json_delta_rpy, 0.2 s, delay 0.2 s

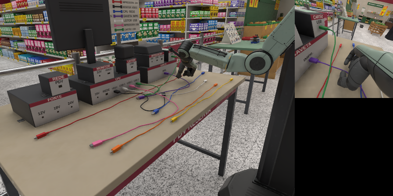R -14 -632 24, -5 -40 -91, -100 9 2, 14, tips 22 33 129, 23 80 130, 8 52 89, -14 49 79. Base. Camera 1024 -12 365, -70 -61 -37, -65 76 -3

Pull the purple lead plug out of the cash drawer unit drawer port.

{"arm": {"position": {"x": -0.3, "y": -1.9, "z": -10.4}}}
